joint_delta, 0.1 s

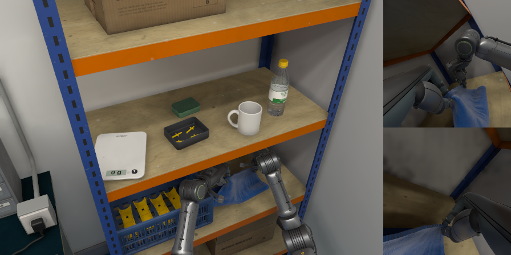R joints 73 39 69 9 -99 24, 848 -477 589, 20 -9 -97, 84 -49 22, 0, tips 17 45 148, 20 62 150, 7 54 75, -12 51 66, -26 50 60. L joints 98 -5 42 48 -61 -14, 785 -287 670, 22 -52 -83, -46 69 -56, 0, tips 17 -45 149, 20 -62 150, 7 -53 75, -12 -51 66, -26 -50 60. Torso joints 31. Camera -6 252 1682, 71 -34 -62, -45 -89 -2

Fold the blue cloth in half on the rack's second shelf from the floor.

R500500500500501500500t502514495i502487495m500499500r500500500l501500501 L500500501500500500500t501494497i501505498m500500502r500501502l501501502
